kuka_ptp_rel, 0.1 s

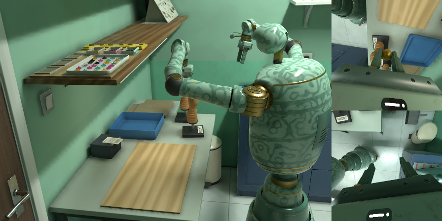R joints 120 70 -88 84 -120 129 -71, 481 -434 322, 11 23 -97, 70 -71 -9, 70. L joints 108 29 -77 90 -128 131 130, 506 126 300, 3 -7 -100, 91 42 0, 27. Torso joints 317. Base. Camera -478 1397 843, 61 -70 -38, -77 -64 -5

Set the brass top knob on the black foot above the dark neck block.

L: PTP_REL {A1 2.12, A2 -4.88, A3 -0.59, A4 -5.64, A5 -0.34, A6 1.92, A7 2.63}
L: GRIP(19.2)
